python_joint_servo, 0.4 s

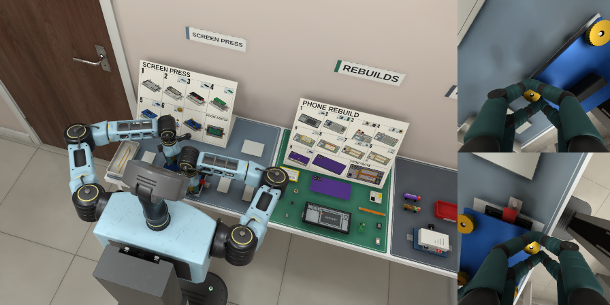R joints 76 17 -87 113 -103 94 73, 335 16 51, 0 0 -100, -93 -37 0, 0, tips 20 -1 129, 19 5 130, -19 12 133, -19 5 126. L joints 81 43 -87 109 -98 89 -70, 439 135 52, 0 0 -100, -72 -69 0, 0, tips 20 -2 126, 19 -7 131, -19 5 126, -19 12 132. Torso joints 681. Base. Camera -314 -275 1399, 53 12 -84, 27 -96 3
right.servo_j([1.326, 0.294, -1.515, 1.964, -1.793, 1.642, 1.273])
right.gripper.move(0.000)
right.move_thumb(0.020, -0.001, 0.129)
right.move_index(0.019, 0.005, 0.130)
right.move_middle(-0.019, 0.012, 0.133)
right.move_ring(-0.019, 0.005, 0.126)
left.servo_j([1.407, 0.744, -1.527, 1.894, -1.709, 1.547, -1.227])
left.gripper.move(0.000)
left.move_thumb(0.020, -0.002, 0.126)
left.move_index(0.019, -0.007, 0.131)
left.move_middle(-0.019, 0.005, 0.126)
left.move_ring(-0.019, 0.012, 0.132)
torso.move(0.681)
base.move(0.000, 0.000, 0.000)

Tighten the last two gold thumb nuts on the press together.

right.servo_j([1.255, 0.289, -1.448, 1.958, -1.844, 1.706, 2.292])
right.move_thumb(0.018, 0.019, 0.116)
right.move_index(0.019, -0.027, 0.106)
right.move_middle(-0.019, -0.029, 0.104)
right.move_ring(-0.019, 0.028, 0.108)
left.servo_j([1.452, 0.745, -1.576, 1.887, -1.680, 1.516, -2.275])
left.move_thumb(0.019, -0.016, 0.118)
left.move_index(0.019, 0.028, 0.105)
left.move_middle(-0.019, 0.027, 0.108)
left.move_ring(-0.019, -0.027, 0.105)
torso.move(0.678)
